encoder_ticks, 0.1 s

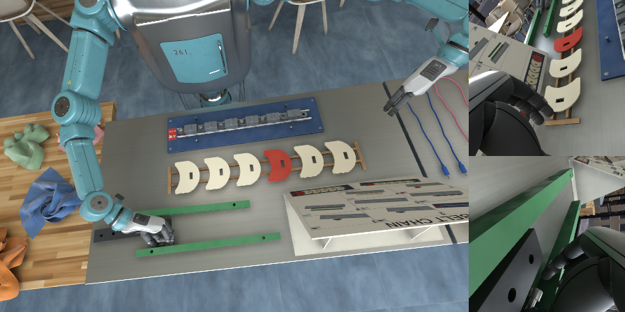R joints 78 24 -75 42 117 -44 -108, 713 -170 16, 58 6 -81, -1 100 6, 26, tips 15 18 125, 15 75 126, 7 44 74. L joints 61 86 -44 67 120 -87 -74, 416 572 154, 0 0 -100, -58 81 0, 56, tips 15 -11 124, 21 -82 126, 4 -83 125. Torso joints 279. Base. Camera 751 121 736, -38 -5 -93, 11 99 -10
2934,2321,1194,2521,3384,1546,816,26,15,18,125,15,75,126,7,44,74,2740,3026,1549,2805,3412,1063,1205,56,15,-11,124,21,-82,126,4,-83,125,279,0,0,2048

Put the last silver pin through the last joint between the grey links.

2934,2313,1193,2523,3378,1552,824,26,15,18,124,15,75,126,7,44,74,2740,3026,1549,2804,3412,1063,1205,56,15,-11,124,21,-82,126,4,-83,125,279,0,0,2048
